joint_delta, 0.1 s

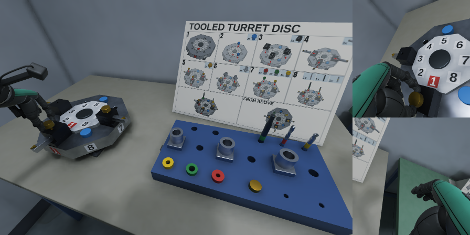R joints 116 87 -56 118 84 -112 48, 372 -401 306, 0 1 -100, 90 -43 0, 96, tips 15 -12 123, 21 106 124, 4 106 125, -13 107 122, -28 104 102. L joints 98 118 -78 131 66 -78 59, 351 507 104, 0 0 -100, -72 -69 0, 6, tips 4 -31 124, 28 -60 126, 7 -45 69, -10 -42 63, -22 -41 56. Torso joints 219. Base. Head 17 32. Camera 153 26 384, 72 25 -65, 29 -96 -5

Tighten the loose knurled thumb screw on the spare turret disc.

R500499500500500499501500 L500500499499500502499496t496499499i503500499m500500499r500500500l501500499
